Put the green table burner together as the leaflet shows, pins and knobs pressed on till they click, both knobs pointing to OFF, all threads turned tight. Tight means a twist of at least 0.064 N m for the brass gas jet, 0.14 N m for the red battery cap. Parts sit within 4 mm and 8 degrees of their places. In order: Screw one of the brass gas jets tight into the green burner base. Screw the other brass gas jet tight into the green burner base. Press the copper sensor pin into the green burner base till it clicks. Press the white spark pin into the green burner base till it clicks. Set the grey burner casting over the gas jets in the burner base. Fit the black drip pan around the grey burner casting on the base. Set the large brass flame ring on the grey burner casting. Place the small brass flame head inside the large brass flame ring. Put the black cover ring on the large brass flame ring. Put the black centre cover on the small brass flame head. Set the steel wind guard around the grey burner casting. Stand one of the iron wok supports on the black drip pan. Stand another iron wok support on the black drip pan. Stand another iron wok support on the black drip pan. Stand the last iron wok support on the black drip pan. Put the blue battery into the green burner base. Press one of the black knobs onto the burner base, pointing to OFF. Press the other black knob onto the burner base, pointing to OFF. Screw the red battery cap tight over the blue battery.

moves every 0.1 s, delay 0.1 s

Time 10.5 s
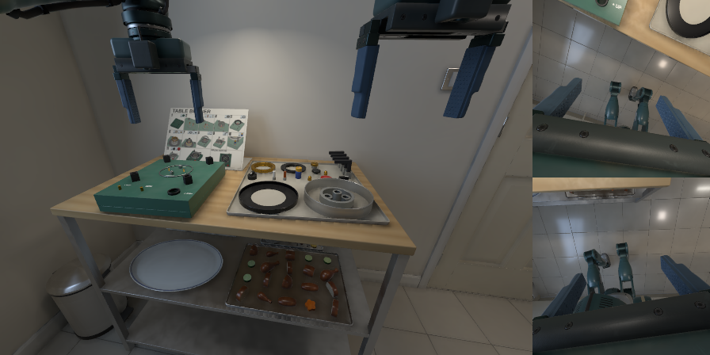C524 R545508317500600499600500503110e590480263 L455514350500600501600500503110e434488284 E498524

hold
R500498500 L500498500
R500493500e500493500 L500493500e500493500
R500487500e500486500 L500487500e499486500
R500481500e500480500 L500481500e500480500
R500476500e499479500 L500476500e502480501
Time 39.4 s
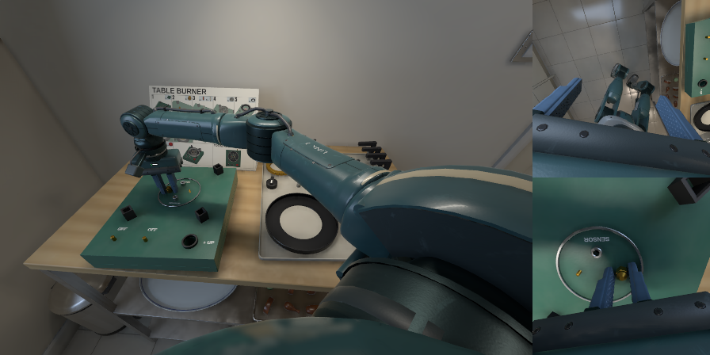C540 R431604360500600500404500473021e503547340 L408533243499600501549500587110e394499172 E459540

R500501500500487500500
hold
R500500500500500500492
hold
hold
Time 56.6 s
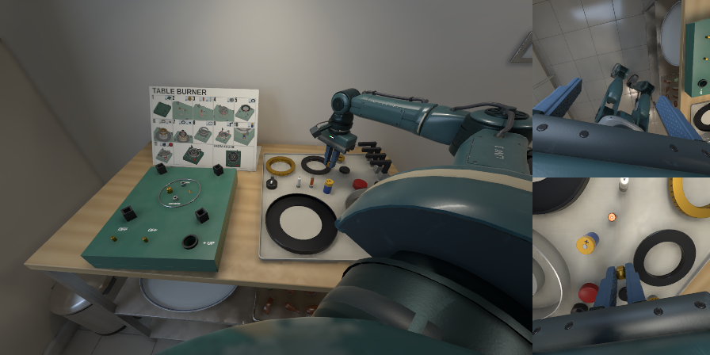C540 R553603391500600501438500579013e596541328 L408533243499600501549500587110e394500172 E459540

R437496482500467500500e479506519
R437496482500467500500e475505520
R438496482500467500500e470507521
R438496481500467500500e466509521
R437496482500467500500e461508521
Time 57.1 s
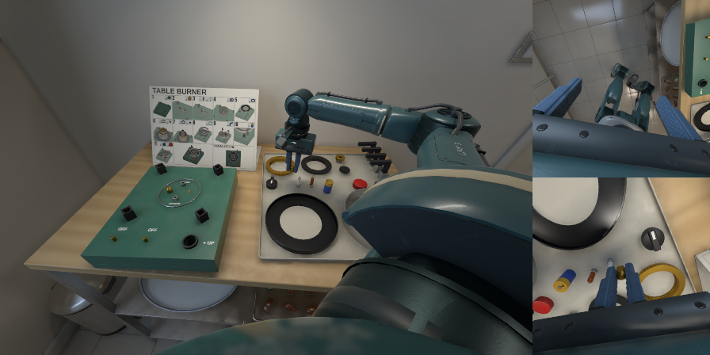C540 R523601382500600501406500535013e584545338 L408533243499600501549500587110e394500172 E459540

R437496482500467500500e457506520
R438496482500467500500e454505518
R438496482500467500500e452504515
R438496482500467500500e449503512
R437496482500467500500e445500509
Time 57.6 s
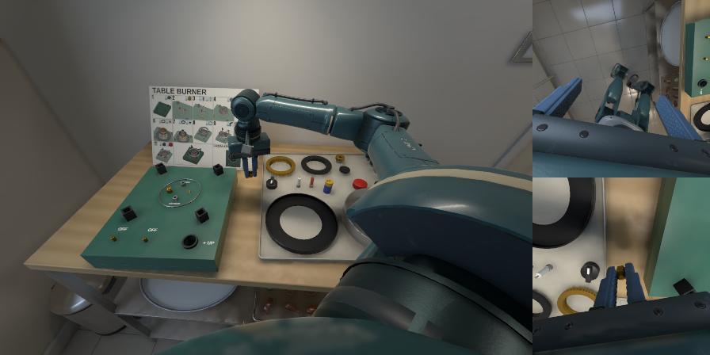C540 R487599371500600500405501468013e560548348 L408533243499600501549500587110e394500172 E459540

R437495482500467501500
R438495481500467501500
R441496482501468500500
R446498484501471500500
R461503489500479501500
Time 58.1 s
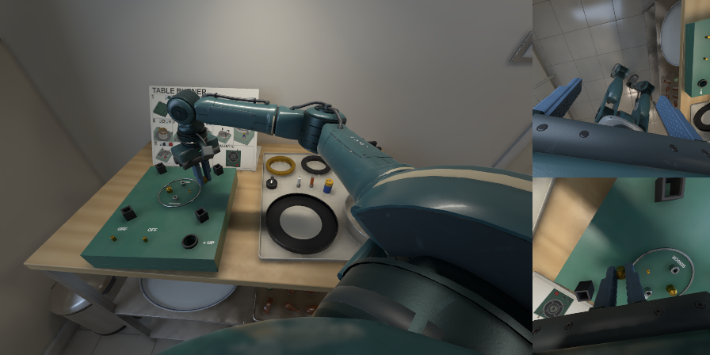C540 R457597363500600500436500423013e530548349 L408533243499600501549500587110e394499172 E459540

R478509494500488501500
R491508498
R497503499500499500500
R500500500
hold
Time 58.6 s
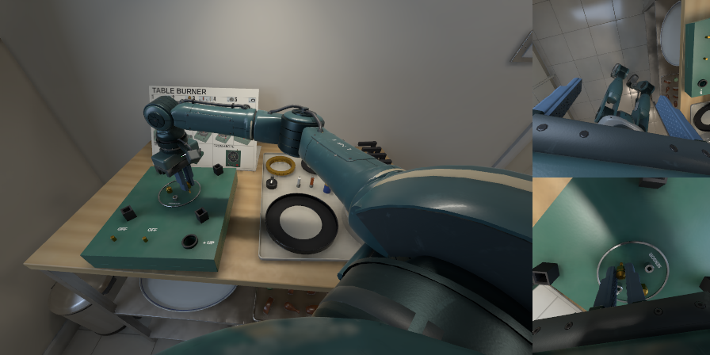C540 R445599359500600500454500411013e519548347 L408533243499600501549500587110e394499172 E459540

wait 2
R500505500
R501510500
R501513500
R500511500
R500508500
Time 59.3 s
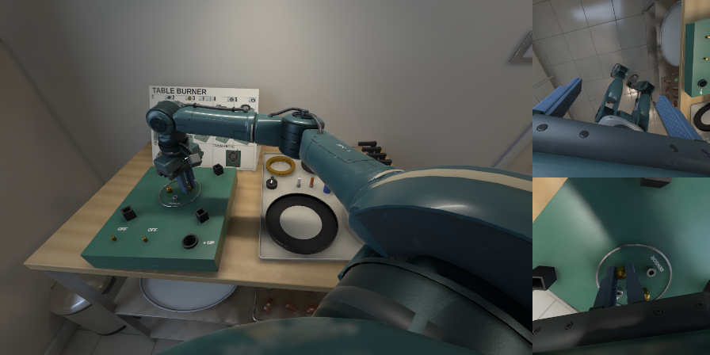C540 R445602359500600500453500411013e519550347 L408533243499600501549500587110e394499172 E459540

hold
hold
R501503501500522500500
R501503501500545500500e500501500
R501503501500555500500
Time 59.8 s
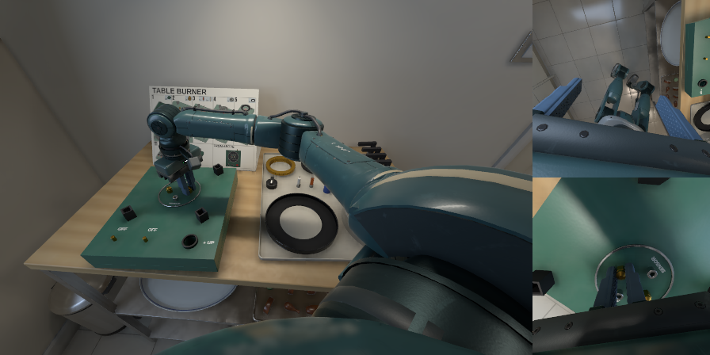C540 R445603359500600500444500417013e519551346 L408533243499600501549500587110e394499172 E459540

R501503501500556500500
R501503501499556500500
R501503501499556500500
R501503501499556500500e500502500
R501503501499556500500
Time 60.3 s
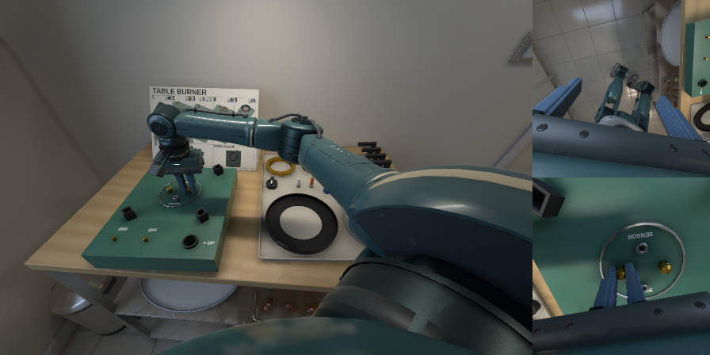C540 R445604359500600500400500503013e519553346 L408533243499600501549500587110e394500172 E459540

R501503501499557500500
R501503501499557500500
R501503501499556500500
R501503501499556500500
R501503500499556500500e500502500
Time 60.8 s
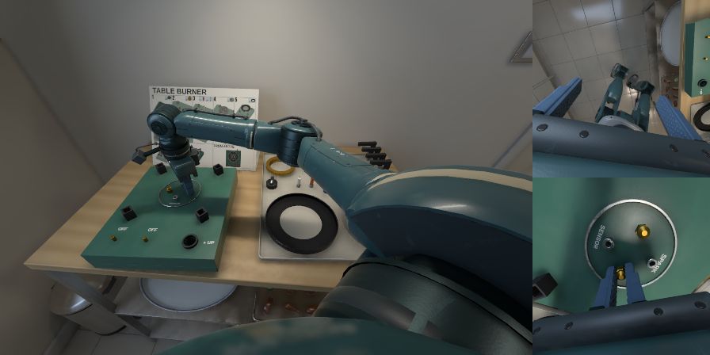C540 R445604359500600500449500586013e519554346 L408533243499600501549500587110e394500172 E459540

R501503500499556500500
R501503500499556500500
R501503500499556500500
R501502500499556500500
R501502500499556500500
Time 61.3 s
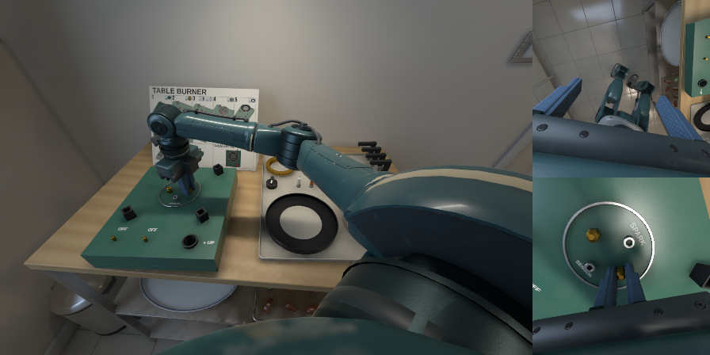C540 R445604359500600500546500589013e519556345 L408533243499600501549500587110e394499172 E459540

R501502500499556500500
R501502500499556500500e500504499
R501502500499556500500
R501502500499556500500
R501502500499556501500
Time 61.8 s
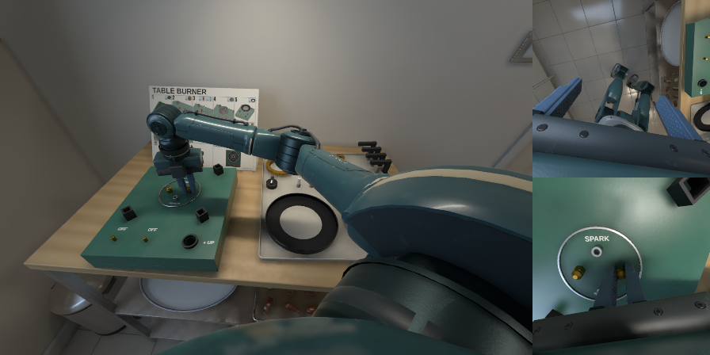C540 R445604359500600501600500508013e518559344 L408533243499600501549500587110e394499172 E459540

R501502500499557501500
R501502500499556501500e499506498
R501502500499556500500
R501502501499556500500
R501502501499553500510
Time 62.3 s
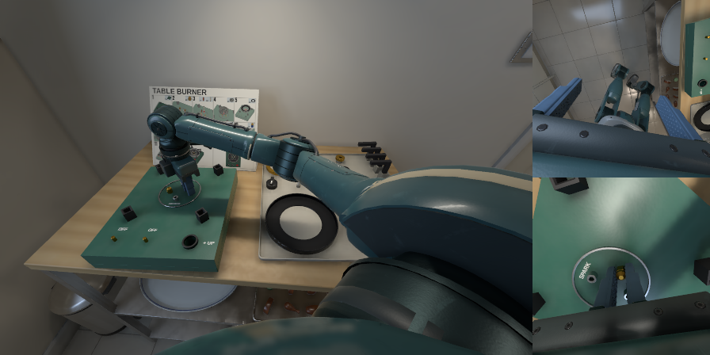C540 R445604359500600501560501420013e517563343 L408533243499600501549500587110e394500172 E459540

R501502501499534500508
hold
R501502501500503500500
hold
hold
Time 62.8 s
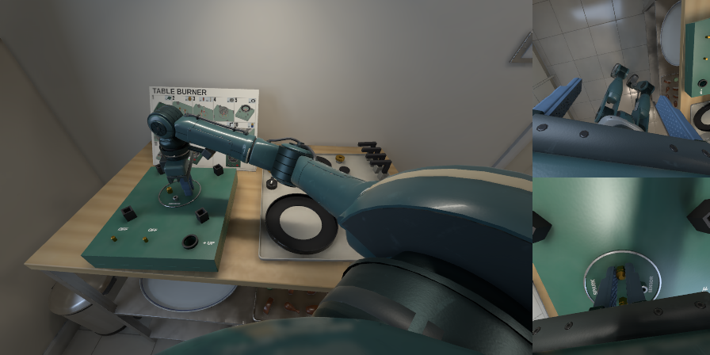C540 R445604359500600500514500401013e516565342 L408533243499600501549500587110e394500172 E459540

hold
hold
R499500499500479500500e502494503
R500500500500458500500
R500499500500449500500
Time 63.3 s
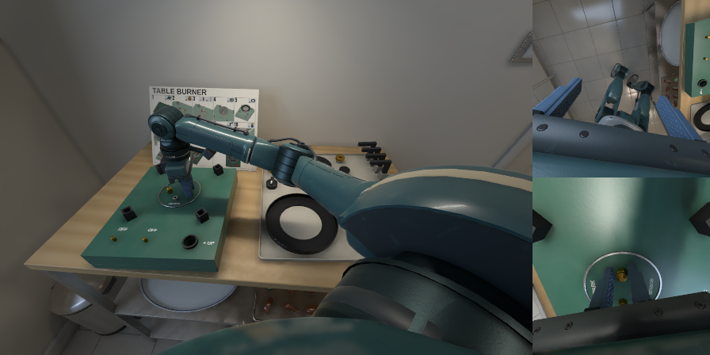C540 R445605359500600500524500403021e517564342 L408533243499600501549500587110e394500172 E459540

R500500500500448500500
R500500500501448500500
R500500500501448500500
R500500500500448500500e502492503
R500500500500448500500
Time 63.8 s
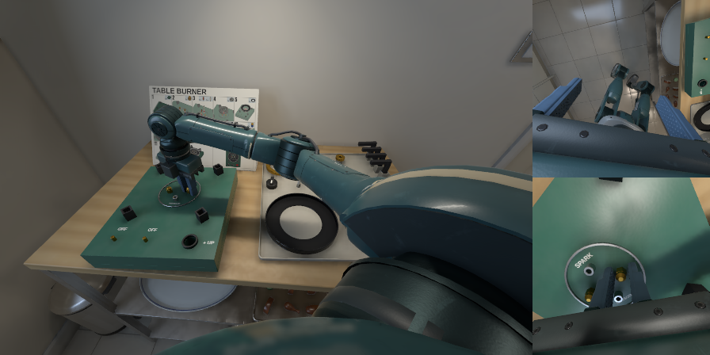C540 R446604359500600500593500463021e518561344 L408533243499600501549500587110e394499172 E459540

R500500500500448500500
R500500500500448500500
R500499500500448500500
R500500500501448500500
R500500500501448500500e501493502
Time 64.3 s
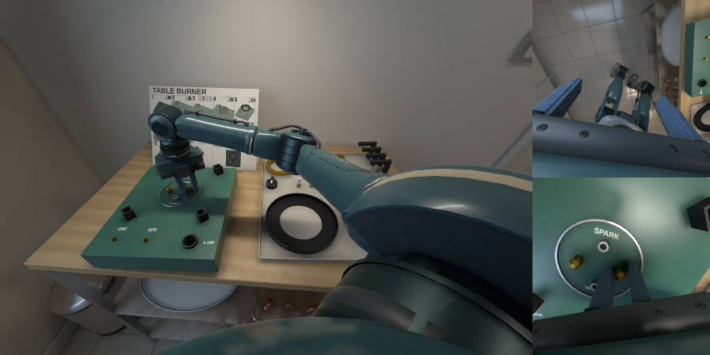C540 R445604359500600500589500546021e518558345 L408533243499600501549500587110e394499172 E459540

R500500500500448500500
R500500500500448500500
R500500500501448500500
R500500500501448500500
R500500500500448499500e500493501
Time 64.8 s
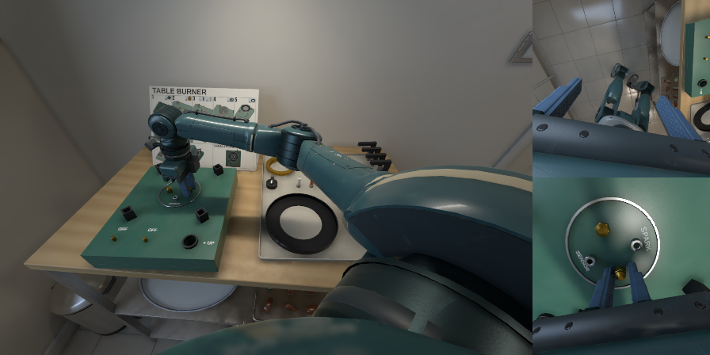C540 R445604359500600500505500600021e519556345 L408533243499600501549500587110e394500172 E459540

R500500500500448499500
R500500500501448500500
R500501500501448500500
R500500500500451500500
R500500500500469500500
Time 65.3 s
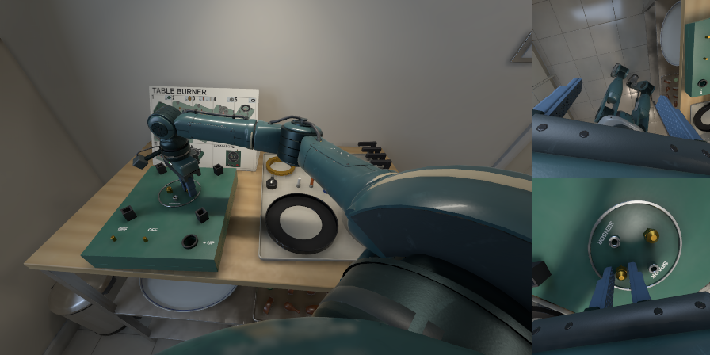C540 R446604359500600500421500562021e519554346 L408533243499600501549500587110e394500172 E459540

R500500500500488500500
hold
R500500500500500500492
hold
hold
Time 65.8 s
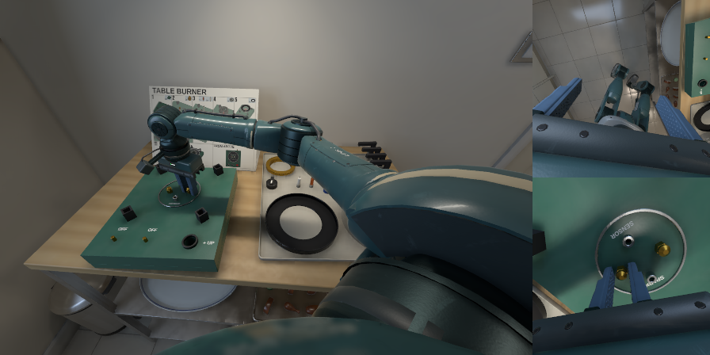C540 R446604359500600500407500537020e519553346 L408533243499600501549500587110e394500172 E459540

R500500500500501500494
hold
R500500500500500500494
R500500500500503500500
R500500500500521500500
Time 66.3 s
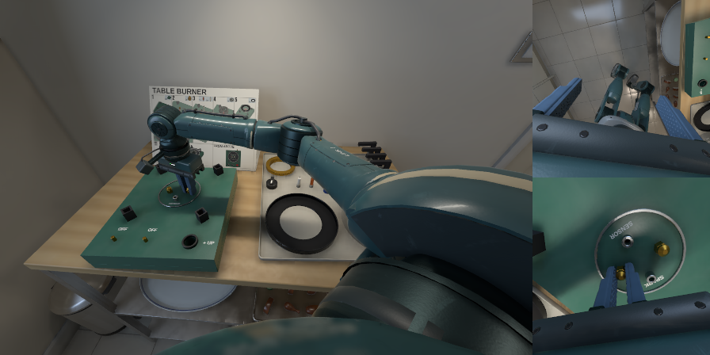C540 R445604359500600500407500538013e519553346 L408533243499600501549500587110e394500172 E459540

R500500500500540500500e501499500
R500500500499550500500
R500500500499552500500
R500500500500552500500
R500500500500552500500
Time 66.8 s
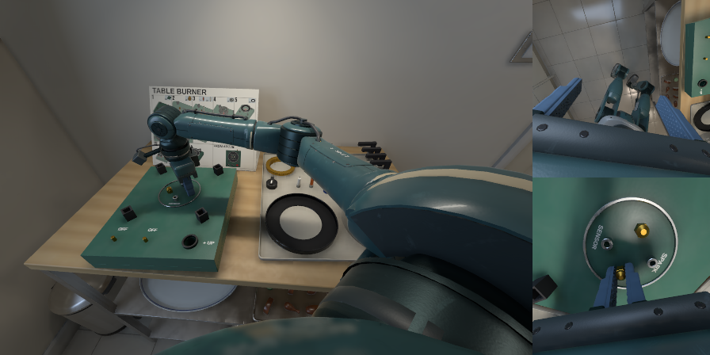C540 R445604359501600500451500587013e519554346 L408533243499600501549500587110e394500172 E459540

R500500500499552501500
R500500500500552501500e501502500
R500500500500552500500
R500500501499552500500
R500500501499552501500
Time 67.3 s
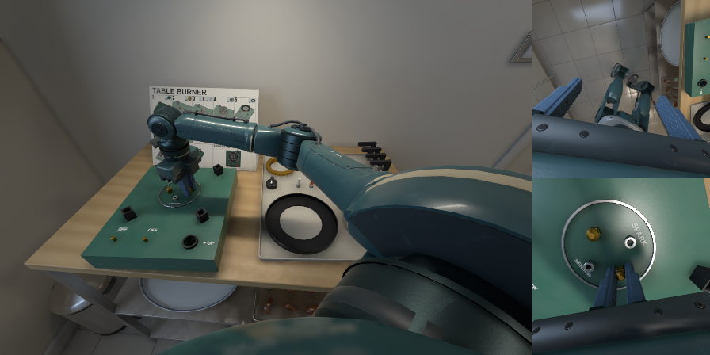C540 R446605359500600500543500591013e518556345 L408533243499600501549500587110e394500172 E459540

R500500501500552500500
R500500501500553500500
R500500501500553501500e500502500
R500500501500552500500
R501499501499552500500
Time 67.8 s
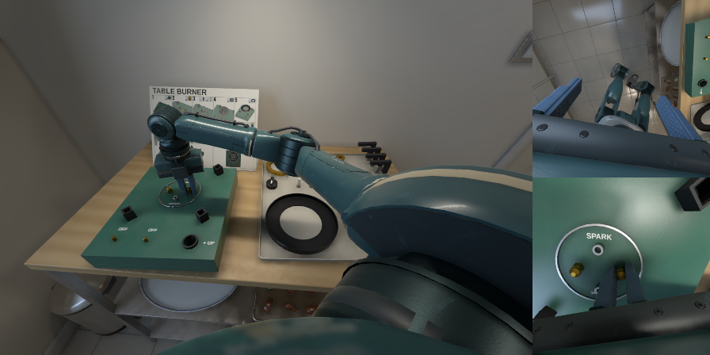C540 R445605359500600500598500517013e518559344 L408533243499600501549500587110e394500172 E459540

R501499501500552501500
R501499501500552500500
R501499501500552500500
R501499501500552500500e500505498
R501499501499552500500
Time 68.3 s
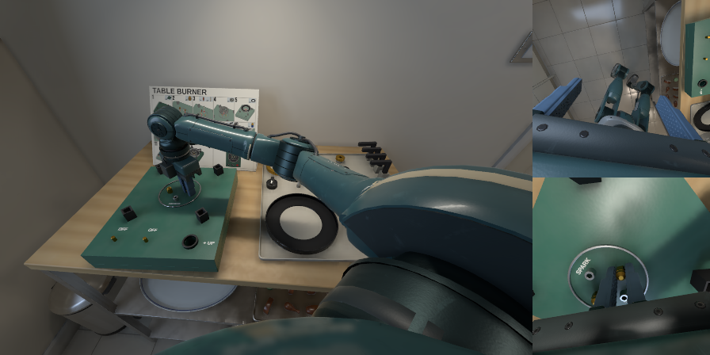C540 R445605359500600500572500430013e517563343 L408533243499600501549500587110e394500172 E459540

R501499501500549500510
R502499501500531500508
R501500500500512500500
hold
hold
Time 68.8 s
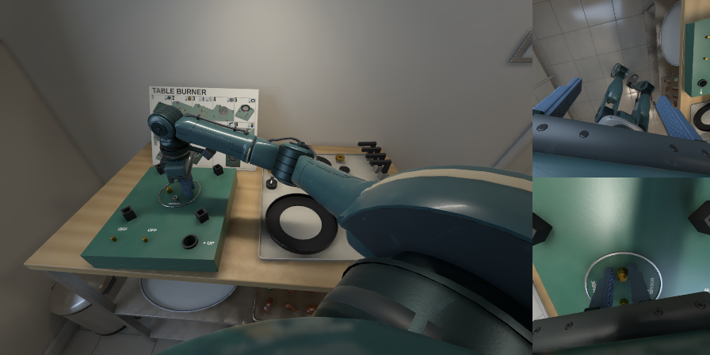C540 R446604360500600500513500401021e516565342 L408533243499600501549500587110e394500172 E459540

hold
R500500499500477500500
R500500499500455500500e503492504
R500500500500446500500
R500500501500445500500
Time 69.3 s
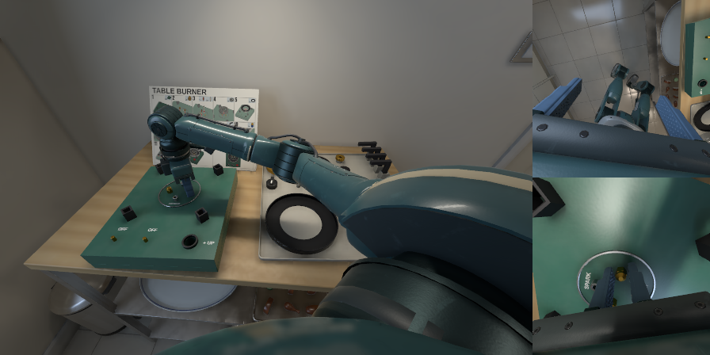C540 R446604359500600500544500410021e517563343 L408533243499600501549500587110e394500172 E459540

R500500501500445500500
R500500500500445500500
R500500500500445500500e502491503
R500500500501445500500
R500500500501445500500
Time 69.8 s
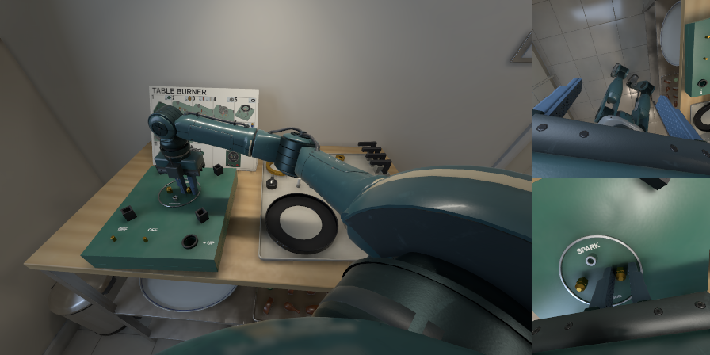C540 R446604360500600500600500499021e518560344 L408533243499600501549500587110e394500172 E459540

R500500499500445500500
R500500500500445500500
R500500500500445500500
R500500500500445500500
R500500500501445500500e502493502
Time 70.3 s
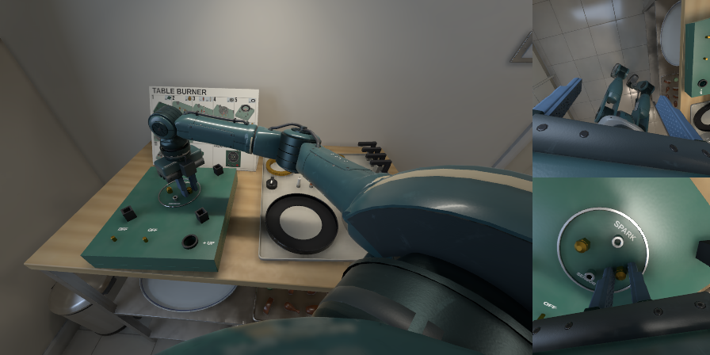C540 R445605359500600499555501584021e518558345 L408533243499600501549500587110e394500172 E459540

R500500501501445500500
R500499500501445500500
R500500500500445500500
R500500500500445500500
R500500500501445500500e500493502
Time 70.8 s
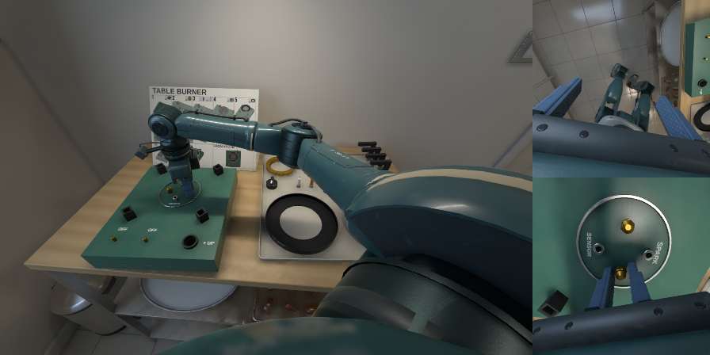C540 R446605359500600500458500591021e519555346 L408533243499600501549500587110e394500172 E459540

R500500500501445500500
R500500500501445500500
R500500500500445500500
R500499500500445500500
R500500500501445500500
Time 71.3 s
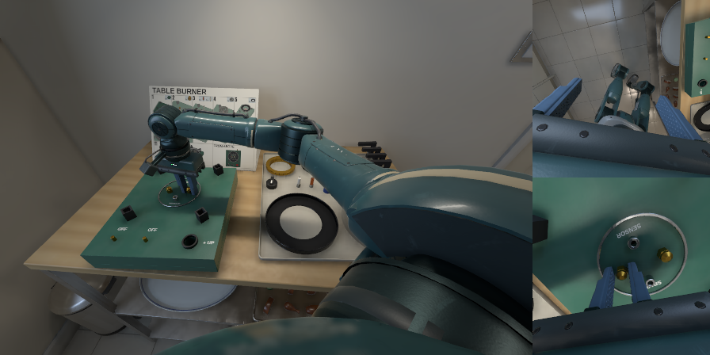C540 R446604359500600500401500513021e519553346 L408533243499600501549500587110e394499172 E459540

R500500500501445500500e500494501
R500500500501449500500
R500500500500467500500
hold
R500500500500498500500
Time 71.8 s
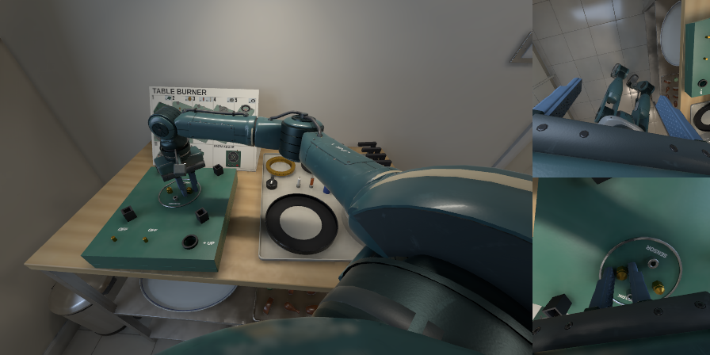C540 R446605359500600500421500439021e519551346 L408533243499600501549500587110e394500172 E459540

R500500500500500500492
hold
R500500500500501500493
hold
hold
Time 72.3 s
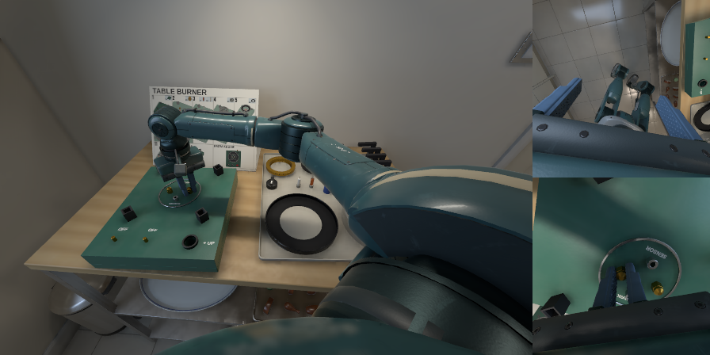C540 R445605359500600500421500439015e519551346 L408533243499600501549500587110e394500172 E459540

R501500501500500500494
hold
hold
R501500500500522500492
R501500500500545500500
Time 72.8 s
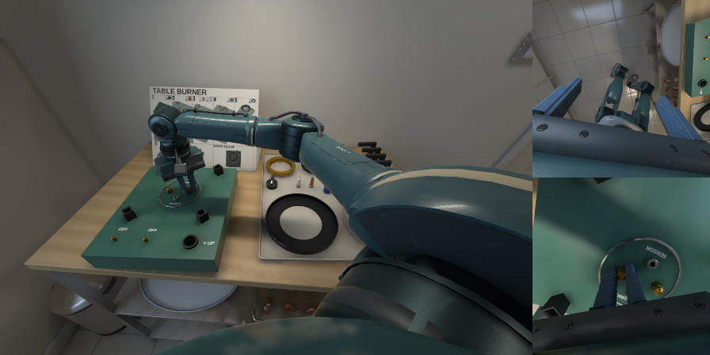C540 R445605359500600500419500441014e519551346 L408533243499600501549500587110e394500172 E459540

R501500500500555500500
R501500500499555500500e499501500
R501500500499555500500
R501500500499556500500
R501500500499556500500
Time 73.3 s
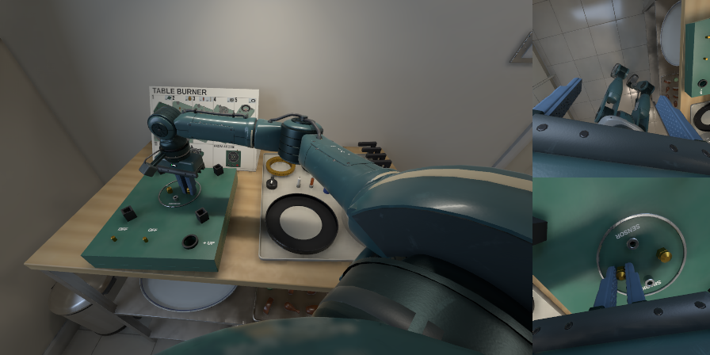C540 R445605359500600501406500534013e519553346 L408533243499600501549500587110e394500172 E459540

R501500500499556500500
R501500500499556500500e500501500
R501500500499556500500
R501500500499556500500
R501500500499556500500
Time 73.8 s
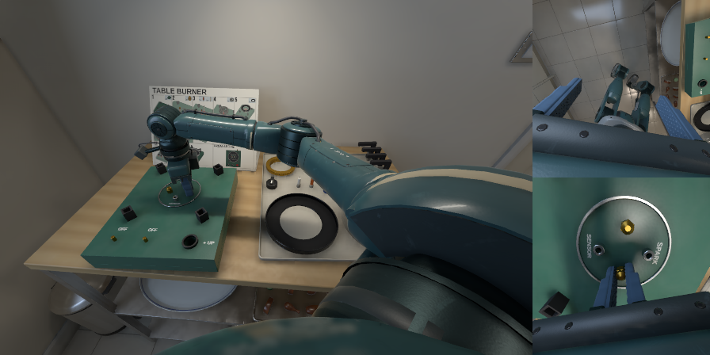C540 R445604359500600500479500598013e519554346 L408533243499600501549500587110e394500172 E459540

R501500500499556501500
R501500500499556501500
R501500500499556500500
R501500500499555500500e499504499
R501500500499555500500
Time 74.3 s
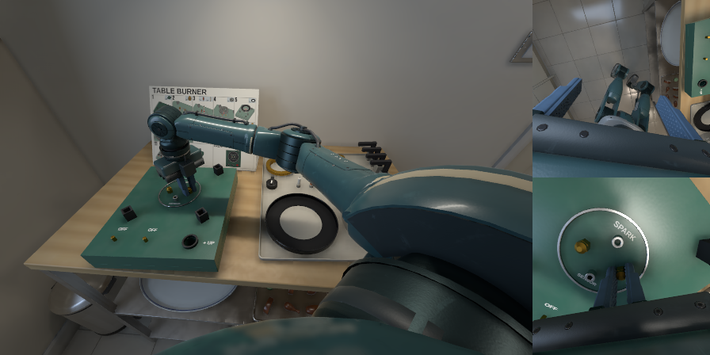C540 R445604359500600500572500570013e518558345 L408533243499600501549500587110e394499172 E459540

R501500500499555500500
R501500500499556500500e500504499
R501500500499556500500
R501500501499555501500
R501500501499555501500
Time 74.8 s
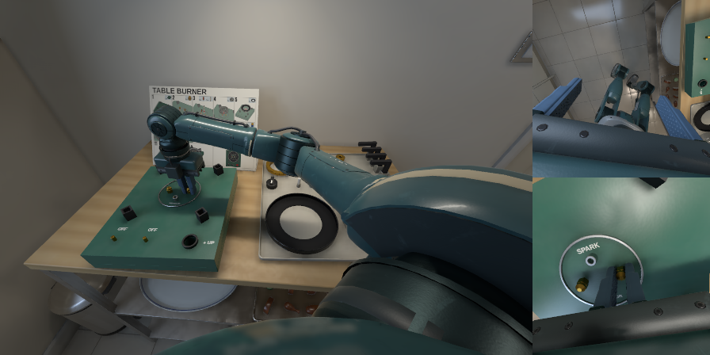C540 R445604359500600500597500477013e518560344 L408533243499600501549500587110e394500172 E459540

R501500501499556500500
R501499501499556500500e499504498
R501499501500555500500
R501499501500551500510
R501499501500533500508
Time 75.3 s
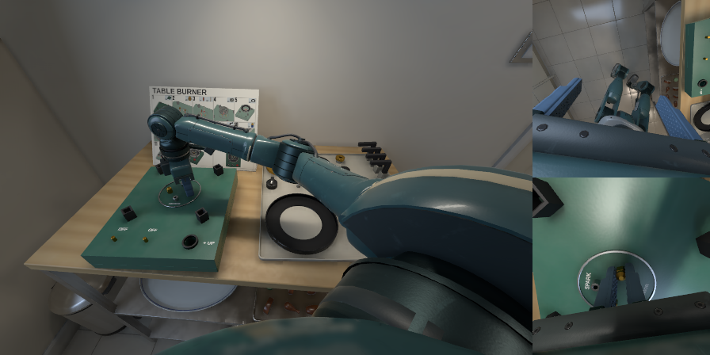C540 R445605359500600500533500406014e517563343 L408533243499600501549500587110e394500172 E459540

R500500500500513500500
hold
hold
hold
R500500499500477500500
R500500499500455500500
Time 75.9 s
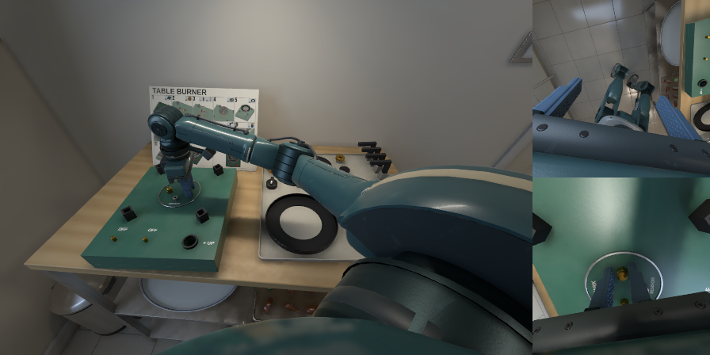C540 R446604360500600500513500401021e517564342 L408533243499600501549500587110e394500172 E459540

R500500500500446500500e503491504
R500500501500445500500
R500499501500445500500
R500500500500445500500
R500500500501445500500
